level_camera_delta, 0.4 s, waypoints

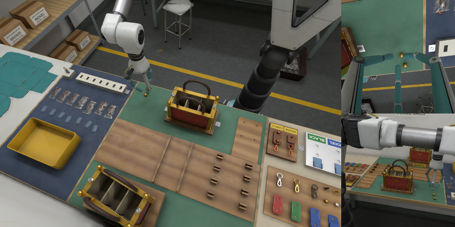R -144 681 544, 1 100 0, -53 0 85, 27, tips 0 -20 200, 18 10 200, -17 10 200. Base. Camera 740, -3 86 52, 100 4 0

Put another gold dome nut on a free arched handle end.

R486528504499506501499t500501500i500500500m500500500 B500500500
